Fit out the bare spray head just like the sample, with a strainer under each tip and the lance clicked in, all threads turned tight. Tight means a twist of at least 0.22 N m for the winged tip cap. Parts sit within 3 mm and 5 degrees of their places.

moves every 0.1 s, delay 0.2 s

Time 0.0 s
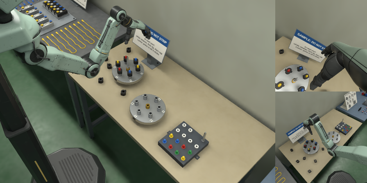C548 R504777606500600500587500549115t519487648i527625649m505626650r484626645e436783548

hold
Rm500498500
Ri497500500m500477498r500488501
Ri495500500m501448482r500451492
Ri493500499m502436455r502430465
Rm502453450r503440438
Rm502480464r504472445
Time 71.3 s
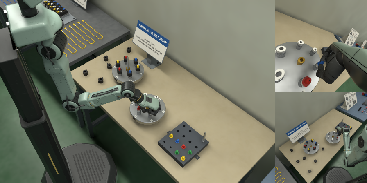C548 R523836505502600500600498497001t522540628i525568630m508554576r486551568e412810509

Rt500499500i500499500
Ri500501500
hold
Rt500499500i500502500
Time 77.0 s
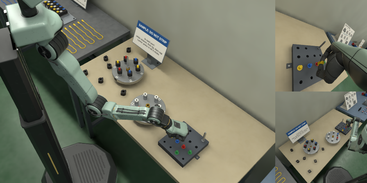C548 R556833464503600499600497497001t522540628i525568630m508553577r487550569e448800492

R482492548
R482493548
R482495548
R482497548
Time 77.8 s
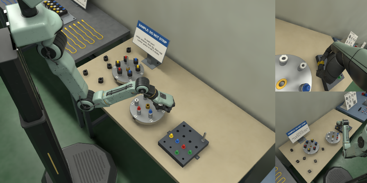C548 R541827506502600499600498497002t522540628i525568630m508554576r487551567e432807508

R496513510
R499510502
R501506500
hold
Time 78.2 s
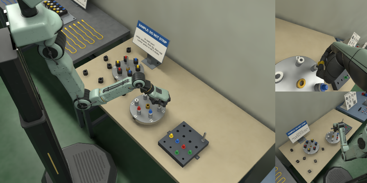C548 R537832517502600499600498497002t522540628i525568630m508554576r487551567e427808510

hold
hold
R499500500
R498502501
R498503501
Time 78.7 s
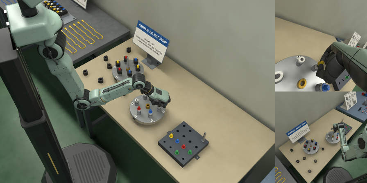C548 R537833517502600500600498497002t522540628i525568630m508554576r487551567e426808510

R498505500
R499506500
R500505500
R500504500
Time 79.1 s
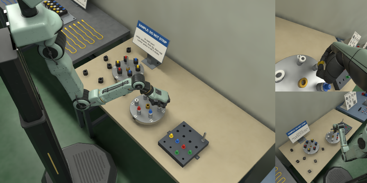C548 R537834517502600500600498497002t522540628i525568630m508554576r487551567e425808510

hold
hold
Rt501504499i501496498
Rt500501500i500498500
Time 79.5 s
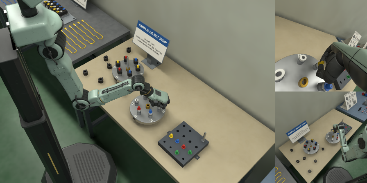C548 R537836517502600500600498497002t522540628i525568630m508554576r487551567e424809510

Rt500499500i500501500
hold
Rt500499500i500501500
Rt500499500i500501500
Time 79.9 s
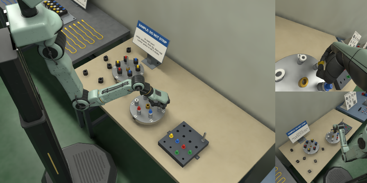C548 R537836517502600500600498497003t522540628i525569630m508554576r487551567e424809510

Rt500498500i499502500
Rt500498500
R500499500t501498500i500502500
R501494500t501495500i500505500
R502488498t500497500m500500501r500499501
R506484488t500500501i499504501m500499506r500498506
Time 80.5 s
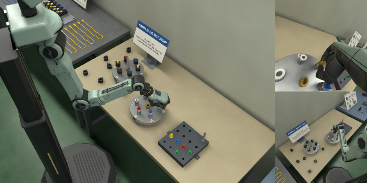C548 R536836517502600500600498497007t522537628i524572630m508554576r487551567e424809510

R512484475m500498509
R518489462m500498509r500499506
R522496454m500500507r500499507
R524503451500499500500m500500503r500499506
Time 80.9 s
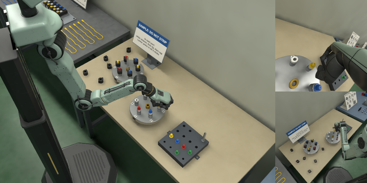C548 R540829510502600500600498498010t523536629i523576630m508553583r487549572e429808509

R524508450m500500503
R523512451m500500502r500500502
R523516453
R521521456
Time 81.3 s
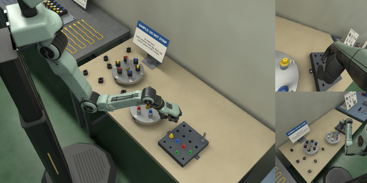C548 R550831487501600501600499499009t523536629i523577631m508552589r487548579e439804503

R519526461
R514528472
R508527484
R503521494499500499500
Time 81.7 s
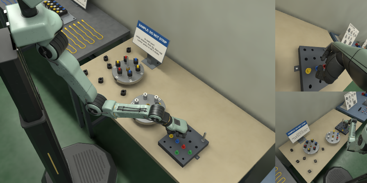C548 R558841469501600501600499499009t523536629i523577631m508552589r487548580e448800494

R500514500
R499507501
hold
R500500501
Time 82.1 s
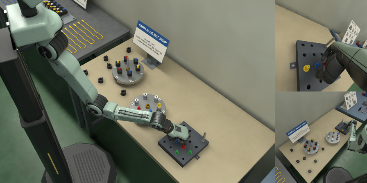C548 R560849466501600500600499499009t523536629i523577631m508552589r487548580e449799493

hold
R500501501
R500508500
R500513500t500501500i500498500
R500511500t500505500i501495500
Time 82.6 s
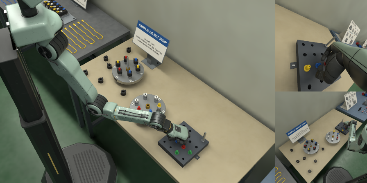C548 R560850466502600500600498499009t523536629i523577631m508552589r487548580e449800493

R500507500
R500503500i501495500
Ri500495500
Rt500497499i500499499
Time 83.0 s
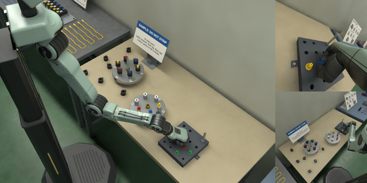C548 R560855466502600500600498499003t523540629i524572631m508552589r487548580e449800493

Rt500500498i500498498m500500498r500500498
Rt501503497i501497497m500500496r500500496
Ri501496498
R500495500t500505499i501495499m500500496r500500496
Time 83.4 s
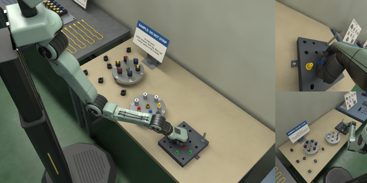C548 R560855466502600500600498499003t523539628i524570630m508553588r487548579e448800493

R500488502m500500496r500500497
R500478507m500500496r500500497
R499470515t501505499i501494498m500500496r500501497
R498468528m500500496r500501497
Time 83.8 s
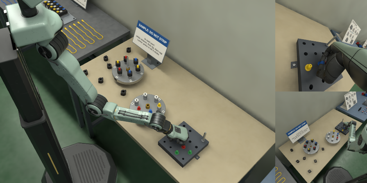C548 R560851467502600500600498499001t522541628i525569630m508553583r487549574e448800493

R496471540t501506498r500501497
R494475546m500500497r500501497
R492479548
R489483549i501494497m500501498r500501498
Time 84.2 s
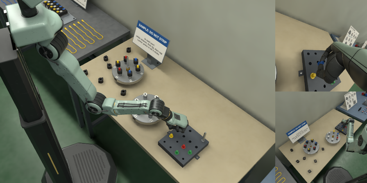C548 R559838480502600500600498499001t523541628i525568631m508553579r487550570e447801498

R486486550
R482487549
R478489548
R476492546
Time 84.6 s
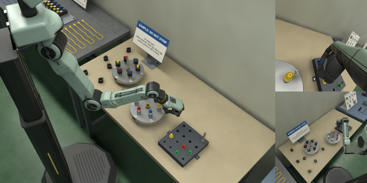C548 R554830502502600499600498498001t523541628i525568631m508554576r487551568e443803505

R473495544
R470499542
R470503538
R476508529
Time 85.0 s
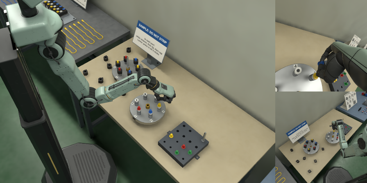C548 R543827523502600499600498498001t523541628i525568631m508554576r487551568e435806511

R484513519
R493514509
R499511502
R500507500
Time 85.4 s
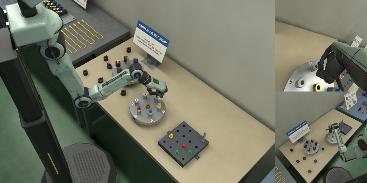C548 R534831535502600500600498499001t523541628i525568631m508554576r487551568e426808514

hold
hold
hold
R499500500
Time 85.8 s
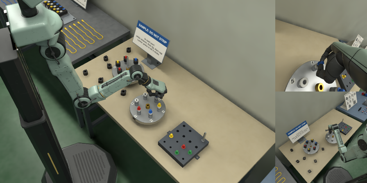C548 R534833535502600500600498499001t523541628i525568631m508554576r487551568e425808514

R498501500
R498502501
R499504501
R500505500
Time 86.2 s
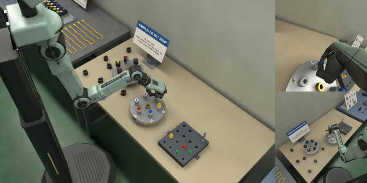C548 R533834535502600500600498499001t523541628i525568631m508554576r487551568e424809514

R500506500
R500505500
hold
hold
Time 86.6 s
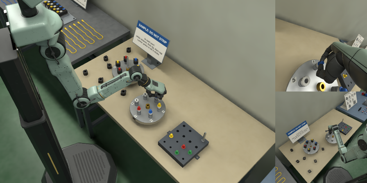C548 R533836535502600500600498499001t522541628i525568630m508554576r487551568e423809513

Rt500503499i500497498
Rt500499500i500499500
Ri500501500
hold
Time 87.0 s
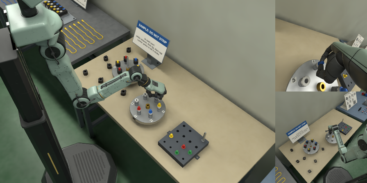C548 R533836535502600500600498499002t522540628i525569630m508554576r487551568e423809513

Rt500499500i500501500
Ri500502500
Rt500497500i500503500
hold
Ri500502501
Rt501500500
R500497500t500499500i499505500m500499504r500499504
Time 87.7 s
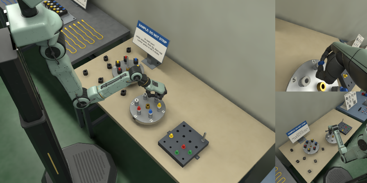C548 R533836535502600500600498499007t522536628i525572630m508554576r487551568e423809513

R500492500i499504500m500500507r500499506
R501487494t500500501i499503500m500500507r500499508
R503485483m500500507r500499507
R505486470m500499506r500499506
